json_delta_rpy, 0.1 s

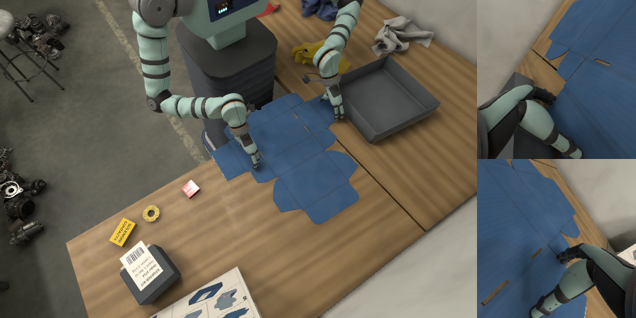R 401 -174 858, -10 -7 -99, 99 0 -10, 81, tips 13 -10 103, 18 89 104, 4 90 105. L 410 193 858, -9 8 -99, -100 3 9, 81, tips 13 10 103, 18 -89 104, 4 -91 105. Base. Camera 790 -398 1710, -41 19 -89, 53 84 -6

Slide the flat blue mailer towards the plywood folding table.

{"right": {"position": {"x": -5.0, "y": 5.3, "z": 0.1}}, "left": {"position": {"x": -4.7, "y": 5.7, "z": 0.3}}}
